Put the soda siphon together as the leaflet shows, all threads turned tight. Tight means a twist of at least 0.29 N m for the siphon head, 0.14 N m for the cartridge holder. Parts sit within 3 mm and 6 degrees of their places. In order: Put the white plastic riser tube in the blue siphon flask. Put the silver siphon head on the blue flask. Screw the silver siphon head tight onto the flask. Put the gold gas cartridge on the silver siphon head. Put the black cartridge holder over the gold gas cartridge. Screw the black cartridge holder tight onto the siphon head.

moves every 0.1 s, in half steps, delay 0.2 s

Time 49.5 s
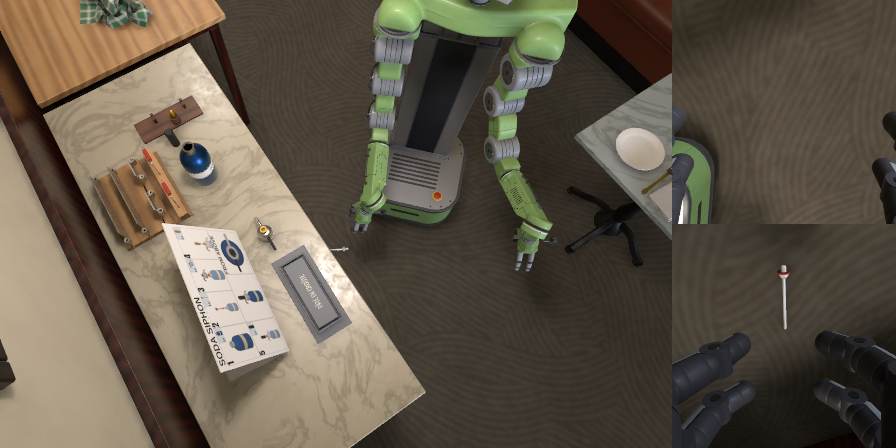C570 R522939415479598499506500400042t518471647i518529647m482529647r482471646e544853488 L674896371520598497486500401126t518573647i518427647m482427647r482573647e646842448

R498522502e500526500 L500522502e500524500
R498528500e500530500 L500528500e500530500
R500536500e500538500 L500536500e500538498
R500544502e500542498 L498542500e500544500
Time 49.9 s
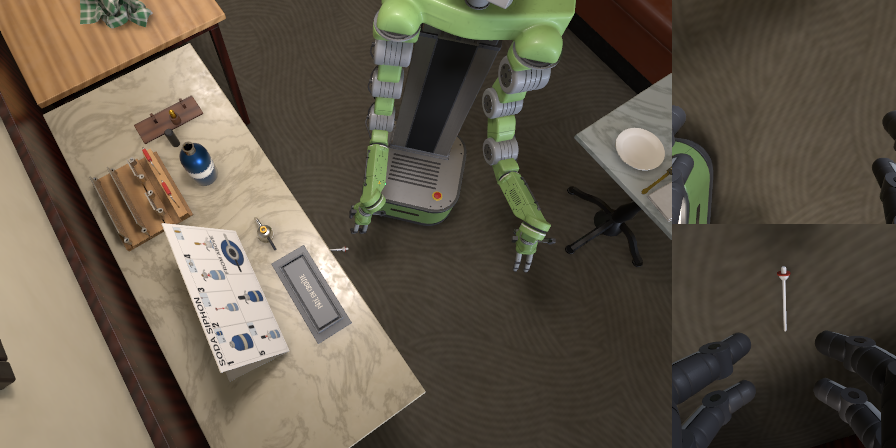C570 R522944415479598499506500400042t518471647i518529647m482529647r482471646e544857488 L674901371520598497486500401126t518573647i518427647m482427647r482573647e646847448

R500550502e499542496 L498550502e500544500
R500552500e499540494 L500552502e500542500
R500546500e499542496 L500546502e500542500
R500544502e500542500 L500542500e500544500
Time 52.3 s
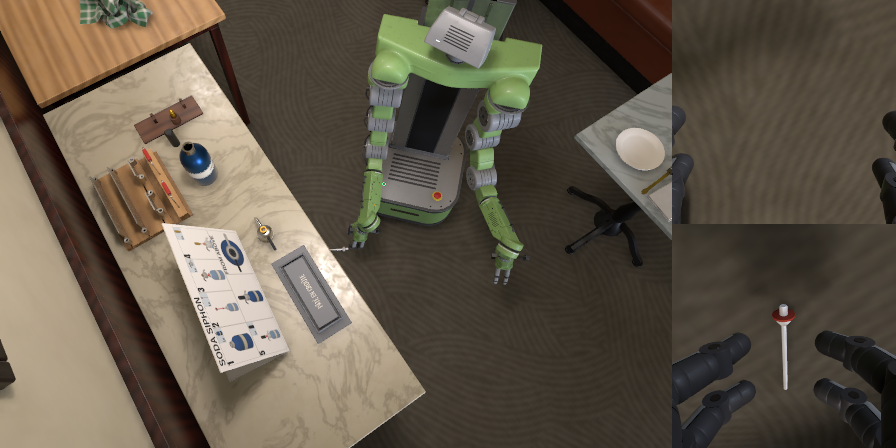C570 R522999415479598499506500400042t518471647i518529647m482529647r482471646e544909487 L674956371520598497486500401126t518573647i518427647m482427647r482573647e646899448

R500540500e500542500 L500540502e500542500
R500540500e500542500 L500538502e500542500
R500542500e500542500 L500540500e500542500
R500542502e500542500 L500542500e500544500
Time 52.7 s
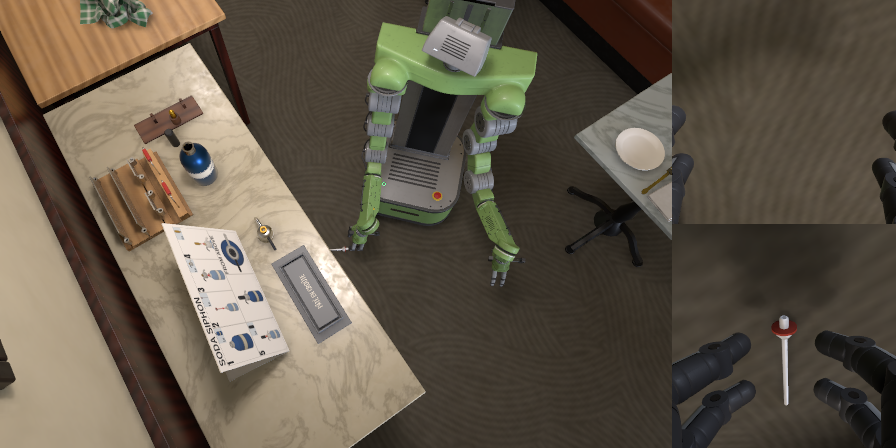C570 R522999415479598499506500400042t518471647i518529647m482529647r482471646e544921487 L674966371520598497486500401126t518573647i518427647m482427647r482573647e645911448

R500540500e500542500 L500540500e500542500
R500538500e500542500 L500538502e500542500
R500534500e500542502 L500534500e500540500
R500528500e501540504 L500528500e500538498
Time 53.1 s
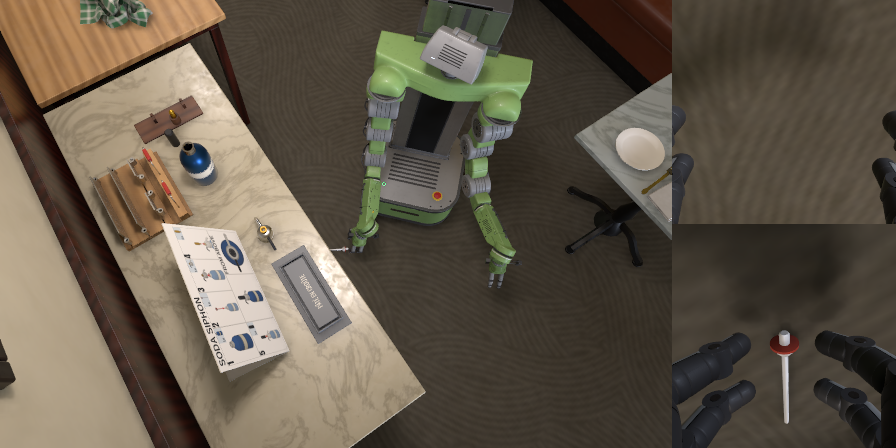C570 R522999415479598499506500400042t518471647i518529647m482529647r482471646e544928487 L674974371520598497486500401126t518573647i518427647m482427647r482573647e645918448

R500522500e500530502 L498520502e500528500
R500514500e500516500 L500512500e500516500
hold
hold
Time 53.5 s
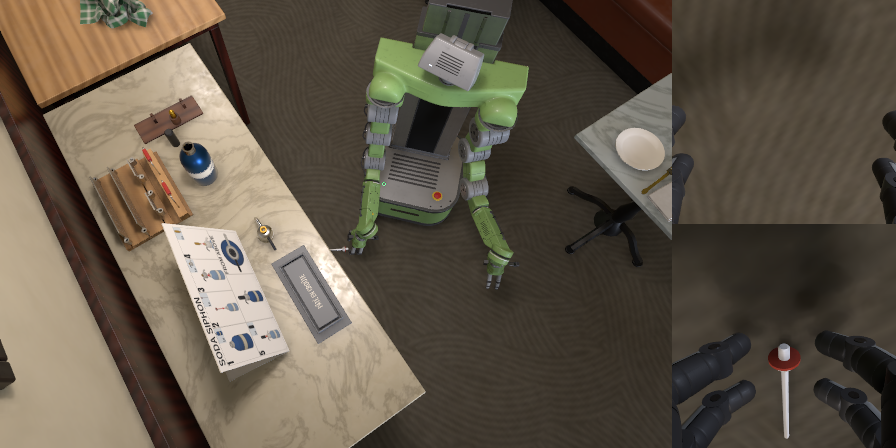C570 R522999415479598499506500400042t518471647i518529647m482529647r482471646e544936488 L674980371520598497486500401126t518573647i518427647m482427647r482573647e645926448

hold
hold
R498514500t500505500i500495500m500495500r500505500
R498528500
R496536501t500505500i500495500m500495500r500505500
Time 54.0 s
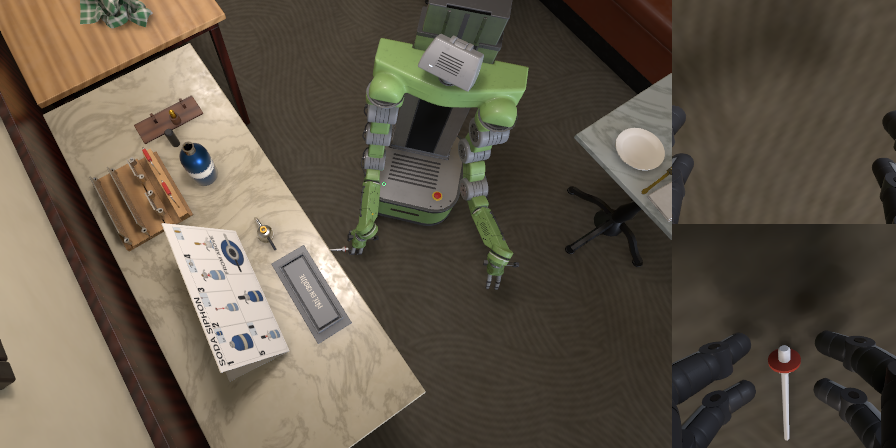C570 R522999415479598499506500400040t518472647i518528647m482528647r482472647e544936487 L674980371520598497486500401126t518573647i518427647m482427647r482573647e646926448

R494538499t500504500i500496500m500495500r500505500
R494540501t500508498i500488497m500489497r500511497
R494536499t500502500i500498500m500498500r500502500
R494528499
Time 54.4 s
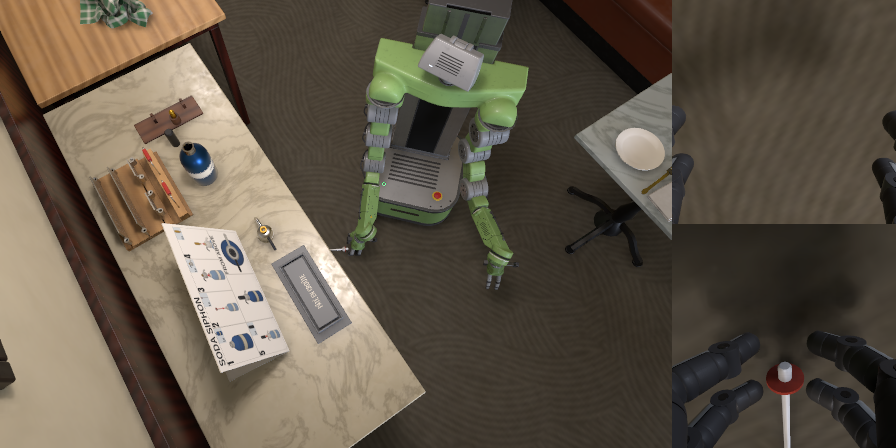C570 R521999415479598499506501400029t518478647i518522647m482522646r482478646e543936484 L674980371520598497486500401126t518573647i518427647m482427647r482573647e646926448

R494520501
R498510500
R500502500
Rt500503500i500498500m500498500r500502500
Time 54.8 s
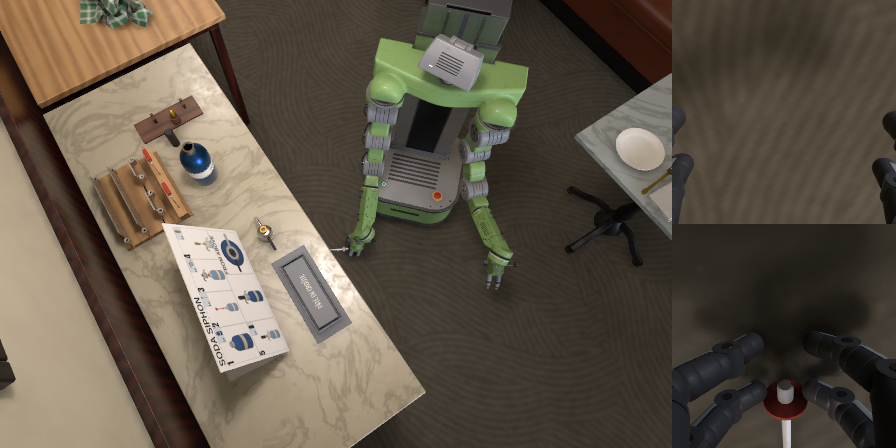C570 R520999415479598499506500400025t518479647i518520646m482521646r482479646e542935480 L674980371520598497486500401126t518573647i518427647m482427647r482573647e646926448

Rt500509500i500492500m500492500r500508500
Rt500506498i500492498m500492498r500508498
Rt500519492i500473488m500473488r500527488
Rt500530483i500460474m500460474r500540474
Rt500528483i500463473m500460472r500540472
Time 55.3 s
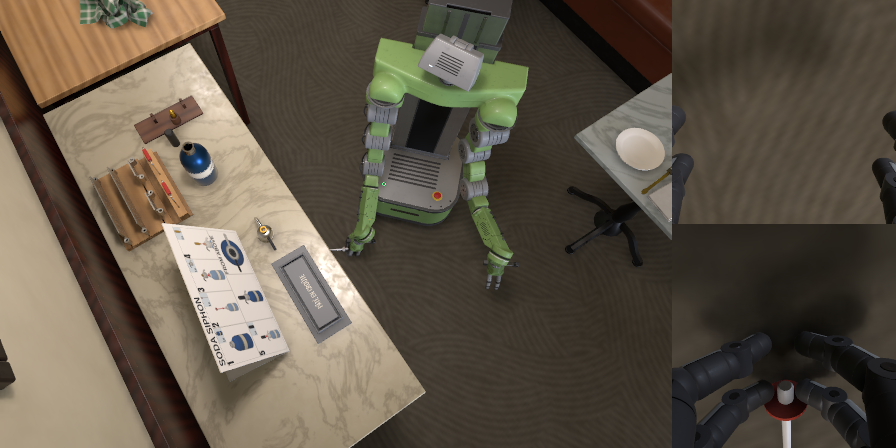C570 R520999415479598499506501400011t518486646i518513645m482514645r482486645e542936480 L674980371520598497486500401126t518573647i518427647m482427647r482573647e646926448

Rt500523486i500470478r500539473
Rm500461473
Rt500523485
hold
Rt500518489i500475484m500466479r500534479
Rt500512493i500483490m500473486r500526486
Rt500505497i500492496m500481492r500518492
Rt500498500i500501501m500490497r500509497
Rt500492502i500511504m500500501r500500501
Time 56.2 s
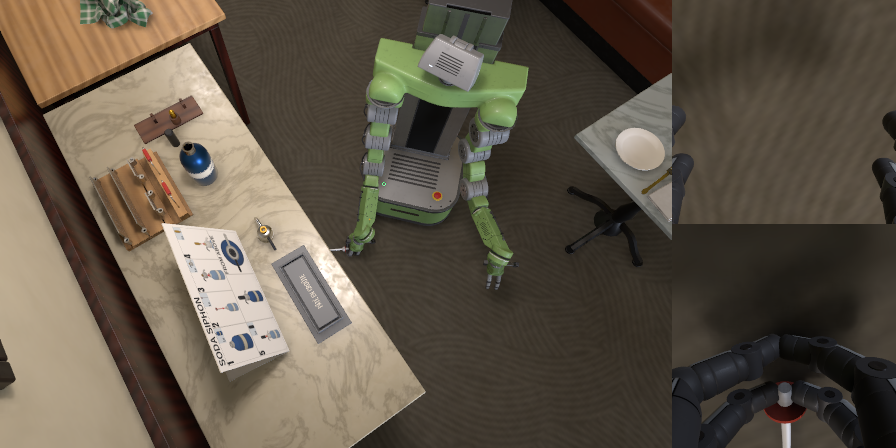C570 R520999415479598499506500400000t518493643i518503641m482511644r482489644e542936480 L674980371520598497486500401126t518573647i518427647m482427647r482573647e646926448

Rm500499500
Rt500501500i500501500m500491496r500508497
Rt500517492i500478488m500474485r500526486
Rt500528484i500463474m500460472r500540472
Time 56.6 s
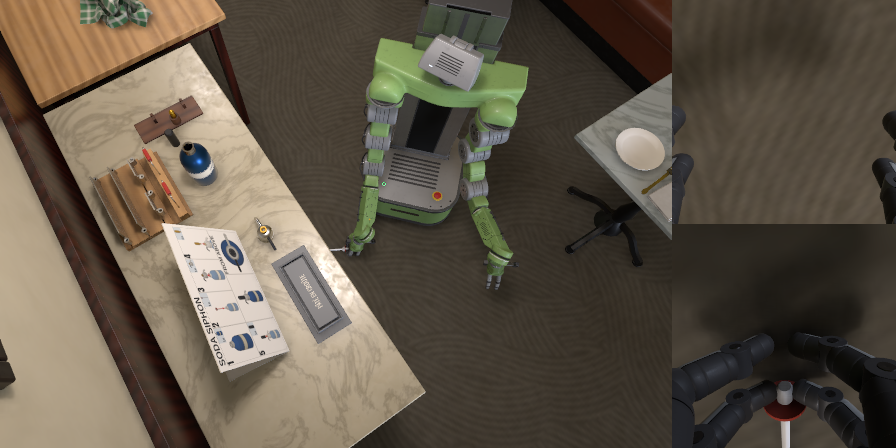C570 R520999415479598499506500400009t518486645i518511644m482512646r482488646e542936480 L674980371520598497486500401126t518573647i518427647m482427647r482573647e646926448

Rt500523485m500460471r500540471
Rt500516490i500478485m500467479r500533479
Rt500509494i500486492m500475486r500525486
Rt500502498i500495498m500483492r500517492
Rt500496501i500505502m500493497r500508497
Rt500491503i500512505m500500501r500500501
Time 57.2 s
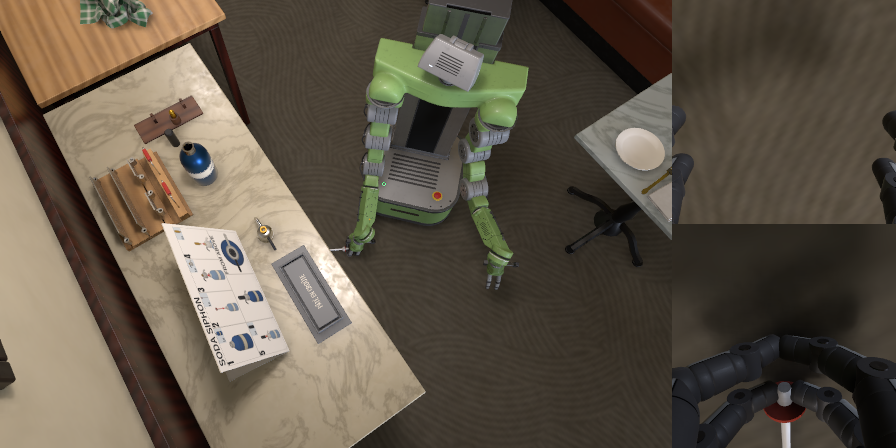C570 R520999415479598499506500400000t518493642i518503640m482511645r482489645e542936480 L674980371520598497486500401126t518573647i518427647m482427647r482573647e646926448

Rr500501500
Rt500507497i500491496m500482492r500517492
Rt500523488i500470481m500466479r500533479
Rt500528483i500463472m500459470r500540470
